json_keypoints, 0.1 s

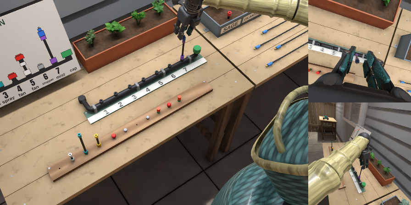R 846 -199 205, 25 4 -97, 13 -99 0, 32. Camera -13 351 1159, 51 -25 -82, -44 -90 0
{"arm": {"points": [815.3, -203.0, 321.0, 842.5, -172.7, 205.1, 849.2, -224.7, 205.0]}}

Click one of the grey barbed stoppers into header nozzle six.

{"arm": {"points": [807.6, -192.9, 341.7, 834.7, -162.8, 225.7, 841.3, -214.8, 225.6]}}
